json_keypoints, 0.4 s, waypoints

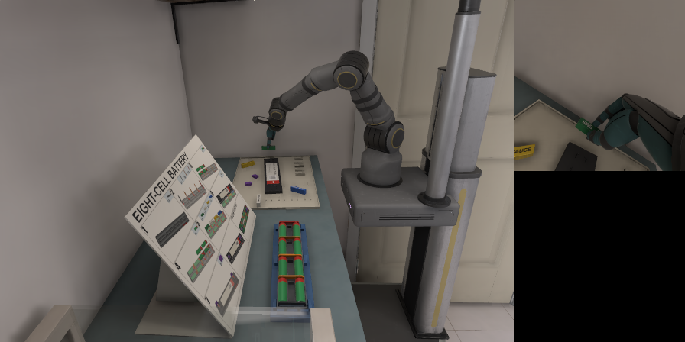R 454 -219 930, 24 -2 -97, -8 -100 0, 1, tips 13 29 104, 14 48 105, 5 38 53. Base. Camera 373 1068 1389, 10 -91 -41, -100 -8 -6
{"arm": {"points": [424.6, -216.5, 1046.3, 454.9, -208.4, 930.0, 453.1, -229.5, 930.0], "thumb": [12.9, 29.2, 104.2], "index": [14.2, 48.3, 105.2], "middle": [5.2, 37.6, 53.0]}, "base": [0.0, 0.0, 0.000]}

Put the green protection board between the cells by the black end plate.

{"arm": {"points": [409.2, -60.0, 1063.7, 434.8, -43.5, 947.2, 439.3, -63.0, 947.2], "thumb": [14.1, 40.5, 100.5], "index": [15.6, 37.1, 101.1], "middle": [5.2, 37.7, 52.9]}, "base": [-0.1, 0.0, 0.000]}
